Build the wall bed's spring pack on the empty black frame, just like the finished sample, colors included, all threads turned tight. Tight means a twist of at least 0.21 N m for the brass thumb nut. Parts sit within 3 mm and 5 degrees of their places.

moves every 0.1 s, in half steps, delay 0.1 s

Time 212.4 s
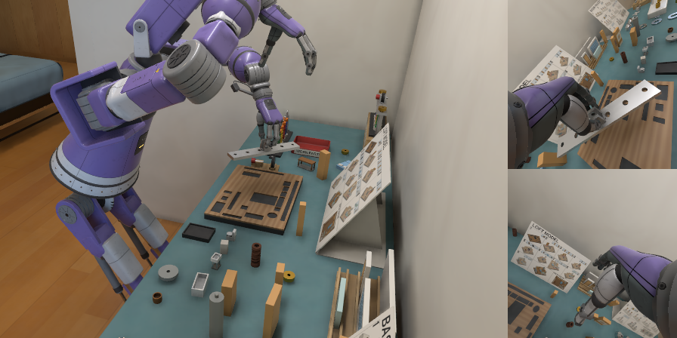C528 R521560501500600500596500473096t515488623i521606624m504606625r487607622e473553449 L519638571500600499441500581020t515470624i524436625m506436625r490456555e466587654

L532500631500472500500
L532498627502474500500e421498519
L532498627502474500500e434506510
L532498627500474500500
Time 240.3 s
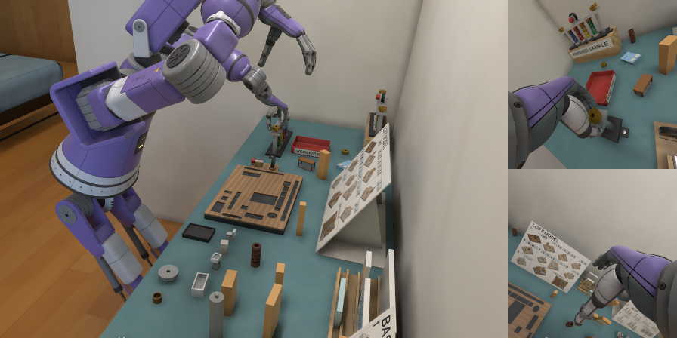C528 R521560501500600500596500473096t515488623i521606624m504606625r487607622e473552449 L530654636500600499428499431039t515480625i524427625m506427625r490460566e450583658

L500500500502416500500
L500500500502446502500t500495500i500505500m500504500
Lt500494500m500505500
L500502500500496502500i500505500m500505500
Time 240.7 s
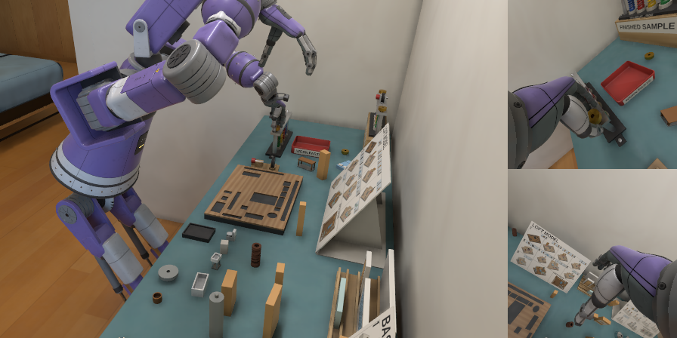C528 R521560501500600500596500473096t515488623i521606624m504606625r487607622e473552449 L530654636501600500462500407034t515478625i524429625m506429625r490460566e461586656

L498502500500506500500i500502500m500501500
L498500500500516500500t501487497i499506499m500505499r500500499
L500500500500532500500t502477493i499511497m500509496r500500497
L500500502500556500500t502475492i499511497m500511496e450492512
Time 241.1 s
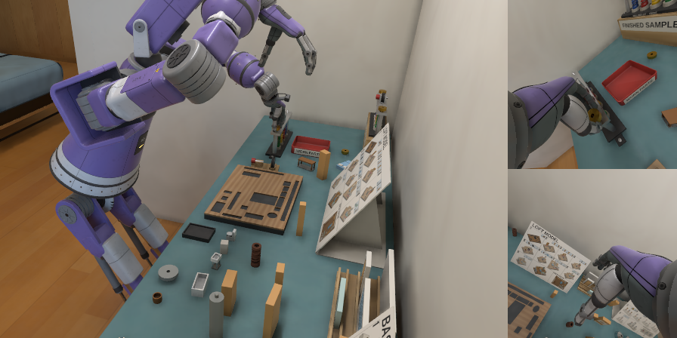C528 R521560501500600500596500473096t515488623i521606624m504606625r487607622e473552449 L530654636500600500455500411025t516473624i523434625m506433625r490460565e458585657

L500500502500584500500t501481494i499508498m500508497r500500497
L500500502500602500500t499489497i499504499m500504499r500500497
L500500502498612500500t499490497i499503499
L500500502498606500500t498491498i500502500m500503500r500500497
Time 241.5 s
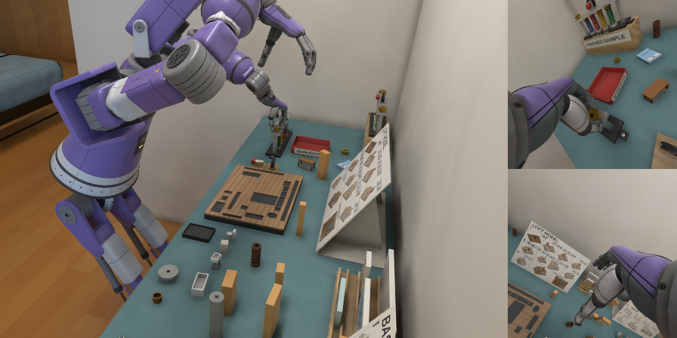C528 R521560501500600500596500473096t515488623i521606624m504606625r487607622e473553449 L530654636499600500412499453023t517472624i523436625m506434624r490460561e444581659

L500500504500584498500t498492498r500499497
L500500504500568498500
L502500504498560498500t498493498i499502499m500502499r500499498
L502500504498560498500t498495499i499501499r500499499e506500500
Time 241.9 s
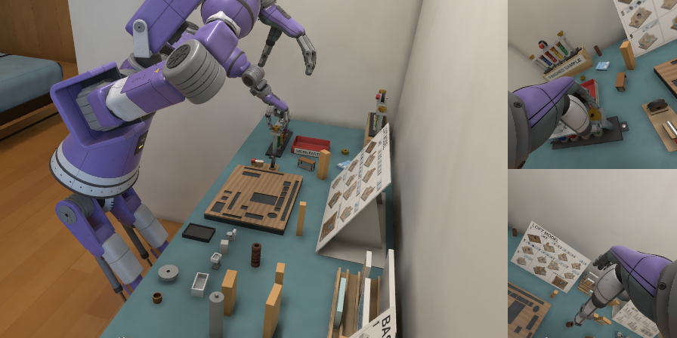C528 R521560501500600500596500473096t515488623i521606624m504606625r487607622e473553449 L530654636499600500401499510024t517473624i524435625m506434625r490459558e441575658

L502500504500560498500t497497500m500501500r500499500
L504500504500560500500t497495499m500502500r500500501e508538504
L504500504500562500500t497490498i500504499m500504499r500500501
L504500502498578500500t497490498m500503499r500499499
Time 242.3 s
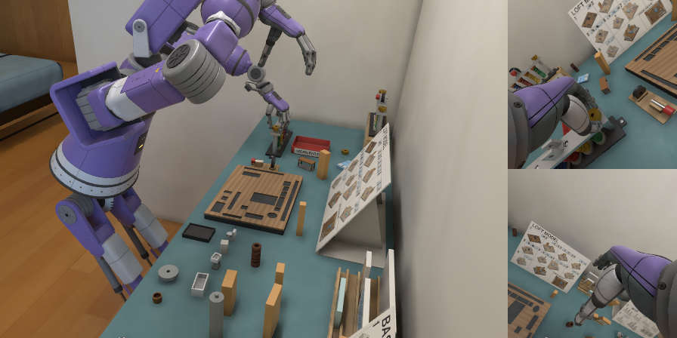C528 R521560501500600500596500473096t515488623i521606624m504606625r487607622e473553449 L530654636499600500414499550025t517474625i523434625m506434625r490458558e443581659

L504500502498594498500t497492498i500503500m500502499
L504500500498608498500t497495498
L504500500500612498500t497496499i499502500m500501500
L504500500500612500500t497498499r500501502
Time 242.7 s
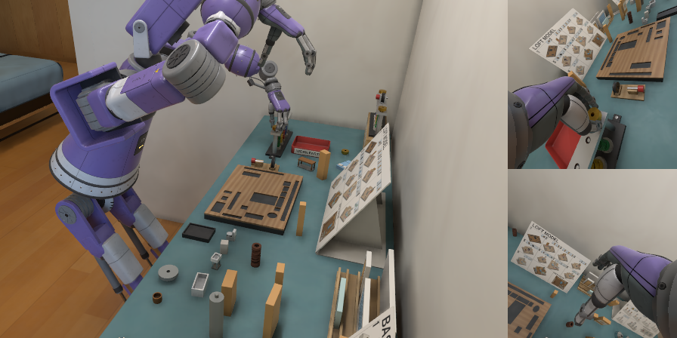C528 R521560501500600500596500473096t515488623i521606624m504606625r487607622e473553449 L529654636500600500465500594025t516473624i524434625m506433625r490457557e457587657

L504498500500612500500t497496499r500501503
L504500500500612500500m500502499
L504500498500608500500e587508459
L504500498500592502500t498495499i500503499m500503499
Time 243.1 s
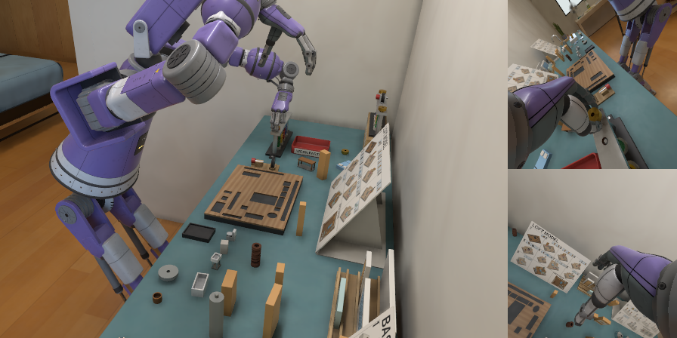C528 R521560501500600500596500473096t515488623i521606624m504606625r487607622e473553449 L530654637501600499543500590025t515473624i524433626m506433625r490458560e476590650

L504498498502572502500t499493499i500504499m500503499r500500499
L502500498502544500500m500504499r500500498
hold
Lt499494499r500499498
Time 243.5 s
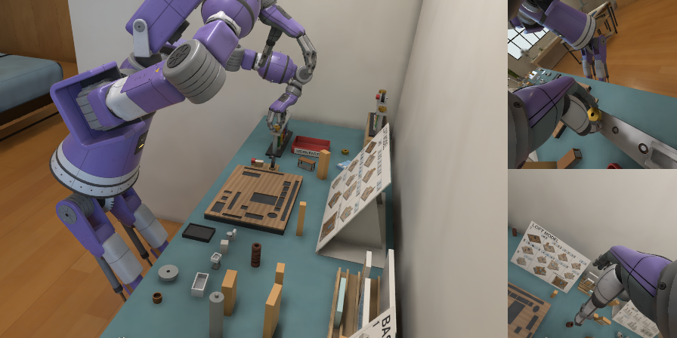C528 R521560501500600500596500473096t515488623i521606624m504606625r487607622e473552449 L530654636500600500577500563025t515473624i524434625m506433625r490458558e482590646

Lt499496499i499503499m500503499
Lt499497499i499502499m500502499r499500500
L502500498500498500500t499499500i500501500m500501500r500501501
L502500498500496500500t499500500i501500500m500499500
L502500500500494500500t500501500i500499500m500499500
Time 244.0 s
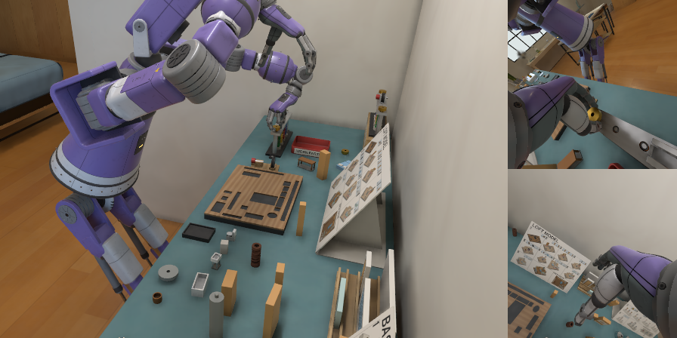C528 R521560501500600500596500473096t515488623i521606624m504606625r487607622e473552449 L530654636500600500577500564026t515473625i524433625m507432625r490458558e482590646

L502500500500492500500t500502500i500498500m500498500
L500500500500476500500t500502500i499498500m500498500
L500500500500456500500t500505500i500496500m500496500
L498500500498430500500t500505500i499495500r500501504
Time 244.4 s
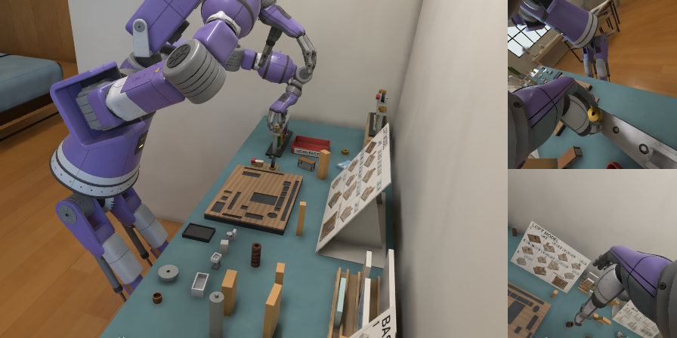C528 R521560501500600500596500473096t515488623i521606624m504606625r487607622e473552449 L530654636500600501568499574030t515475625i524430626m507430625r490458558e479590648

L498500500498406500500r500501505
L498500502500394500500i500499500r500501506
L498500502500390500500e407486537
L500498500498390498500i500501500r500500503
